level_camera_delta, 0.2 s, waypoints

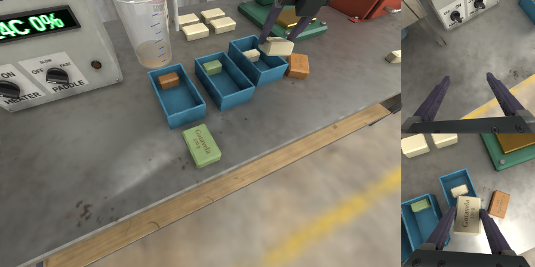R 179 206 386, 1 92 39, 100 0 -3, 54. L -392 156 30, 0 91 41, 100 1 -2, 80. Camera 316, 0 86 51, 100 0 0

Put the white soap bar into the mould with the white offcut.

R497503510498480500490 L500500500
